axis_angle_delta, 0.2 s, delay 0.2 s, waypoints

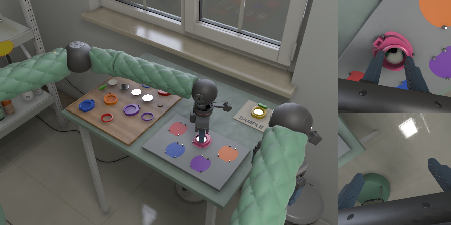R 775 -525 269, 0 0 -100, 0 -100 0, 110. L 878 -129 48, 0 0 -100, -67 -74 0, 36. Camera 274 -820 995, 41 62 -67, 82 -57 -2

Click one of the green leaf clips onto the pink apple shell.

right position: -0.1 0.0 0.0; rotation: -0.07 -0.01 -1.00 0.8
left position: 0.2 0.5 1.3; rotation: -0.97 0.09 0.23 0.1; gripper: 5.8
